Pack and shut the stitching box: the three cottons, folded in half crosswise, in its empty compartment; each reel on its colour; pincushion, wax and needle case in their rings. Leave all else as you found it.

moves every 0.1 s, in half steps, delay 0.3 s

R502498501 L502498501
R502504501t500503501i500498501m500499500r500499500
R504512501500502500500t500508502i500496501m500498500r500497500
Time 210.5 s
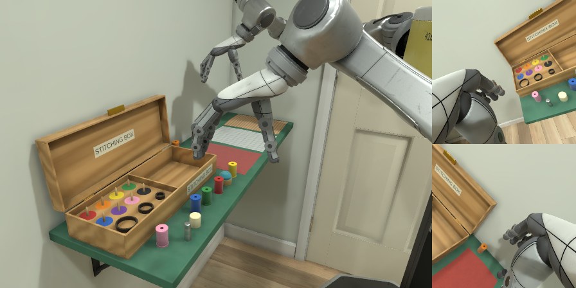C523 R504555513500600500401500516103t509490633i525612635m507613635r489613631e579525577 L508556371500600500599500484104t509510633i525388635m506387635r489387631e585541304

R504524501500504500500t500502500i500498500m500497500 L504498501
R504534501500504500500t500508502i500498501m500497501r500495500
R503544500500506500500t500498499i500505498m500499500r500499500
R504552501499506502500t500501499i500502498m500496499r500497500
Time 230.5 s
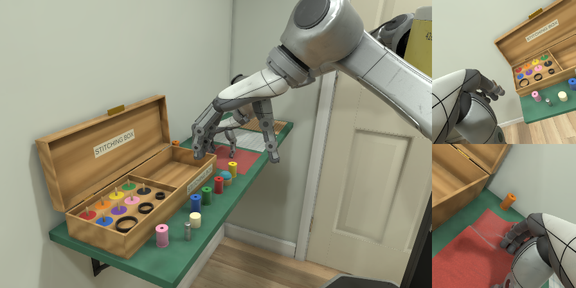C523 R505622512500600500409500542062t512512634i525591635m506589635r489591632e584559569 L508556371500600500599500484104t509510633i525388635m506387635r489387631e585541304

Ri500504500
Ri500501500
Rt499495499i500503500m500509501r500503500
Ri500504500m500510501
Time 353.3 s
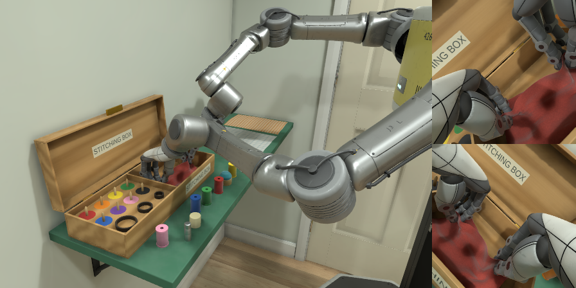C523 R477611475495600501402495518000t517543635i525555636m506555636r489551632e548513529 L460618448494600504581507441000t518452632i524437635m506441635r489442631e547571370

Rt502521492 Lt500490496
Rt502521492 Lt500490496
Rt502521492 Lt500490496
Rt502521492 Lt500490496
Rt502521492 Lt500490496
Rt502521492 Lt500490496
Rt502521492 Lt500490496
Rt502521492 Lt500490496
Rt502521492 Lt500490496
Rt502521492 Lt500490496
Rt502521492 Lt500490496
Rt502521492 Lt500490496
Rt502521492 Lt500490496
Rt502521492 Lt500490496
Rt502521492 Lt500490496
Rt502521492 Lt500490496
Rt502521492 Lt500490496
Rt502521492 Lt500490496
Rt502521492 Lt500490496
Rt502521492 Lt500490496
Rt502521492 Lt500490496
Rt502521492 Lt500490496
Rt502521492 Lt500490496
Rt502521492 Lt500490496
Rt502521492 Lt500490496
Rt502521492 Lt500490496
Rt502521492 Lt500490496
Rt502521492 Lt500490496
Rt502521492 Lt500490496
Rt502521492 Lt500490496
Rt502521492 Lt500490496
Rt502521492 Lt500490496
Rt502521492 Lt500490496
Rt502521492 Lt500490496
Rt502521492 Lt500490496
Rt502521492 Lt500490496
Rt502521492 Lt500490496
Rt502521492 Lt500490496
Rt502521492 Lt500490496
Rt502521492 Lt500490496
Rt502521492 Lt500490496
Rt502521492 Lt500490496
Rt502521492 Lt500490496
Rt502521492 Lt500490496
Rt502521492 Lt500490496
Rt502521492 Lt500490496
Rt502521492 Lt500490496
Rt502521492 Lt500490496
Rt502521492 Lt500490496
Rt502521492 Lt500490496
Rt502521492 Lt500490496
Rt502521492 Lt500490496
Rt502521492 Lt500490496
Rt502521492 Lt500490496
Rt502521492 Lt500490496
Rt502521492 Lt500490496
Rt502521492 Lt500490496
Rt502521492 Lt500490496
Rt502521492 Lt500490496
Rt502521492 Lt500490496
Rt502521492 Lt500490496
Rt502521492 Lt500490496
Rt502521492 Lt500490496
Rt502521492 Lt500490496
Rt502521492 Lt500490496
Rt502521492 Lt500490496
Rt502521492 Lt500490496
Rt502521492 Lt500490496
Rt502521492 Lt500490496
Rt502521492 Lt500490496
Rt502521492 Lt500490496
Rt502521492 Lt500490496
Rt502521492 Lt500490496
Rt502521492 Lt500490496
Rt502521492 Lt500490496
Rt502521492 Lt500490496
Rt502521492 Lt500490496
Rt502521492 Lt500490496
Rt502521492 Lt500490496
Rt502521492 Lt500490496
Rt502521492 Lt500490496
R502496501t502521492 Lt500490496
R499496504t502521492 Lt500490496
R497498508500500503500t502521492 Lt500490496
R493498510499502504500t502521492 Lt500490496
R492498511499504504500t502521492 Lt500490496
R487498513501504506500t502521492 Lt500490496
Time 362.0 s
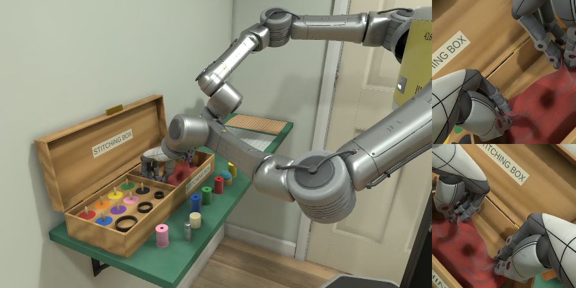C523 R476611476494600501402494518000t517543635i525555636m506555636r489551632e548513530 L460618448494600504581507441000t518452632i524437635m506441635r489442631e547571370

R485500516502502507500t502521492 Lt500490496
R483502515502502507500t502521492 Lt500490496
R486506512501502506500t502521492 Lt500490496
R490510510t502521492 Lt500490496
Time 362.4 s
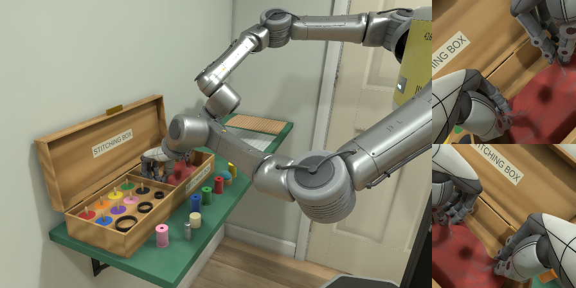C523 R473611479490600502403490520000t517543635i525555636m506555636r489551632e548514530 L460618448494600504581507441000t518452632i524437635m506441635r489442631e547571370

R494512508t502521492 Lt500490496
R502514504500500497500t502521492 Lt500490496
R508514499499500494500t502521492 Lt500490496
R515514494498500493500t502521492 Lt500490496
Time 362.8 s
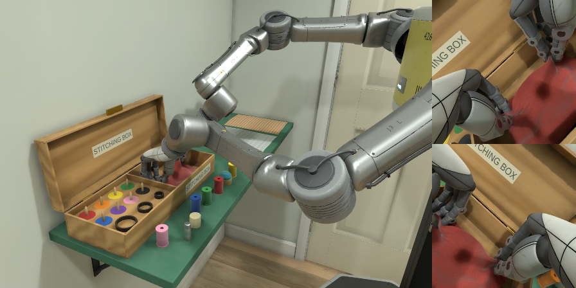C523 R470613481488599502403488521000t517543635i525555636m506555636r489551632e548516529 L460618448494600504581507441000t518452632i524437635m506441635r489442631e547571370

R516514492498500493500t502521492 Lt500490496
R515514494498500493500t502521492 Lt500490496
R514510495499500494500t502521492 Lt500490496
R511508498t502521492 Lt500490496
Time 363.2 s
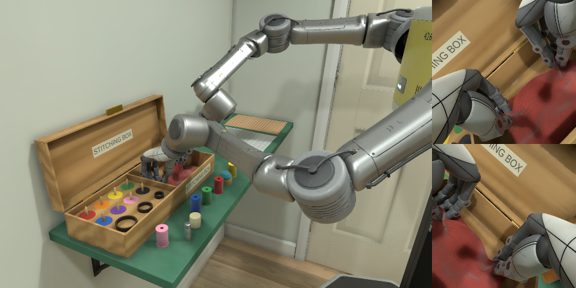C523 R472617480493600501403493521000t517543635i525555636m506555636r489551632e548518529 L460618448494600504581507441000t518452632i524437635m506441635r489442631e547571370

R508504499500500497500t502521492 Lt500490496
Rt502521492 Lt500490496
Rt502521492 Lt500490496
Rt502521492 Lt500490496
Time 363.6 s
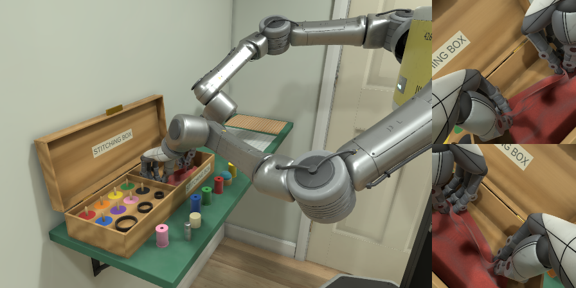C523 R474619479496600501402496521000t517543635i525555636m506555636r489551632e548520529 L460618448494600504581507441000t518452632i524437635m506441635r489442631e547571370

Rt502521492 Lt500490496
Rt502521492 Lt500490496
Rt502521492 Lt500490496
Rt502521492 Lt500490496
Rt502521492 Lt500490496
Rt502521492 Lt500490496
Rt502521492 Lt500490496
Rt502521492 Lt500490496
Rt502521492 Lt500490496
Rt502521492 Lt500490496
R502498501t502521492i498488495m500495497r500501500 Lt500490496
R499498502t501513495i499494497m500499498r500504500 Lt500490496
R498498503t501506498i499498499m500500499r500504500 Lt500490496
R496500505t500498499i499504499m500504500r500508500 Lt500490496
R495498504t500499499i499501499m500502500r500504500 Lt500490496
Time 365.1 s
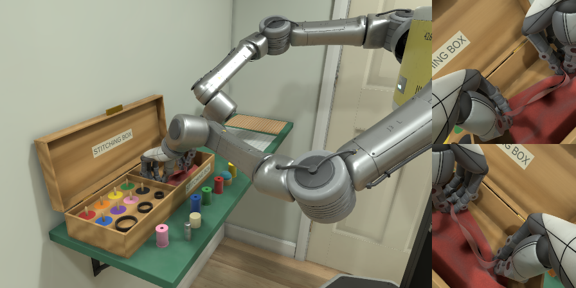C523 R474619479497600501402496521000t517543635i526556636m506556635r489553632e548520528 L460618448494600504581507441000t518452632i524437635m506441635r489442631e547571370

R496498502t499496500i499505499m500505500r500506500 Lt500490496
R498498503t500498500i500503500m500502500r500502500 Lt500490496
R498498503t499495500i500505500m500505500r500505500 Lt500490496
Rt499493500i500507500m500507500r500507500 Lt500490496
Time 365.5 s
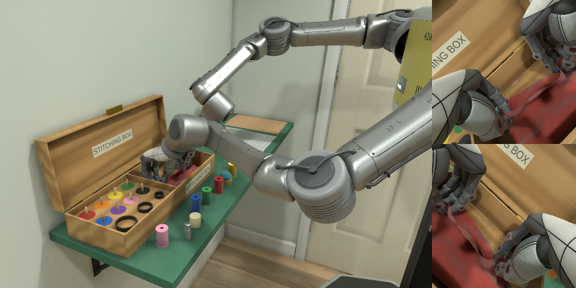C523 R472619480497600501402497521001t517542634i525559635m506559635r489559631e548520528 L460618448494600504581507441000t518452632i524437635m506441635r489442631e547571370

R502498501t498491500i500509500m500509500r500510500 Lt500490496
R502498501t499492500i500508500m500507500r500508500 Lt500490496
Lt500490496
Lt500490496
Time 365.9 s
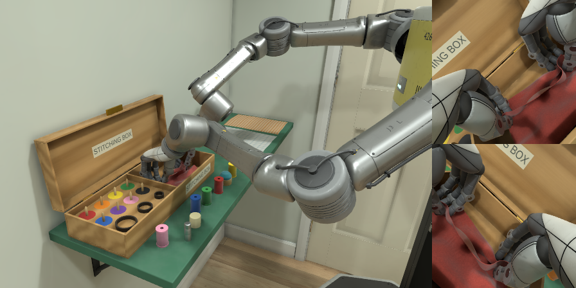C523 R472619480497600501402497521017t516534634i525567635m506567635r489568631e548520528 L460618448494600504581507441000t518452632i524437635m506441635r489442631e547571370

Lt500490496
Lt500490496
R503492500500500503500 Lt500490496
R503486500501500506500 Lt500490496
R504480501501500508500 Lt500490496
